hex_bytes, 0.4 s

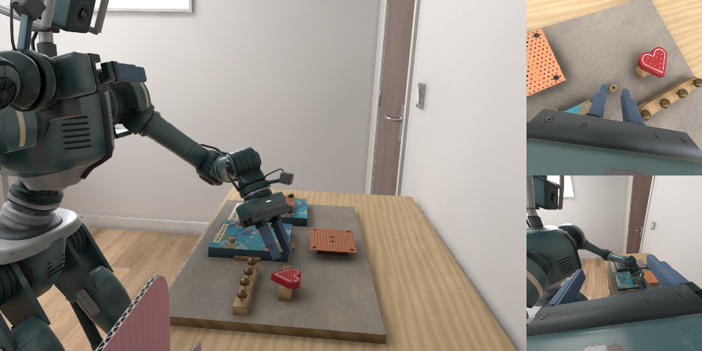R -230 41 664, 27 7 96, 94 -24 -24, 110. L 47 396 895, 41 82 -41, -70 -1 -72, 26. Base. Camera 458, 1 25 97, 100 -2 0

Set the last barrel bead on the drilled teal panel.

8008008008008008000007FE7FE946800800800C3F800800800
